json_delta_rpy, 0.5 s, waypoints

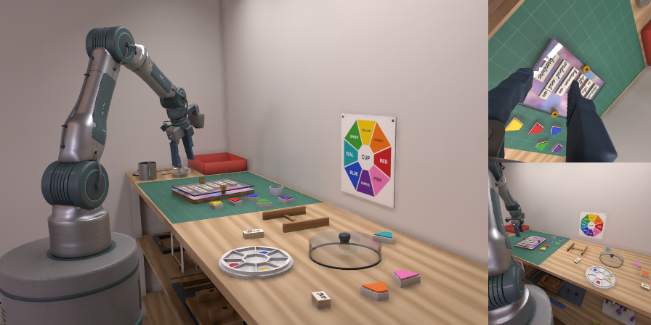R 501 421 156, 29 24 -92, 85 37 37, 60. Base. Camera -107 -1209 414, 45 88 -16, 88 -46 -3

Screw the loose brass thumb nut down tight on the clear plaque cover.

{"arm": {"position": {"x": -7.3, "y": -5.2, "z": 4.0}, "rotation": {"roll": 0.9, "pitch": -0.6, "yaw": 0.0}}, "base": {"forward": 0.1, "left": -0.1, "turn_left": 0.0}}
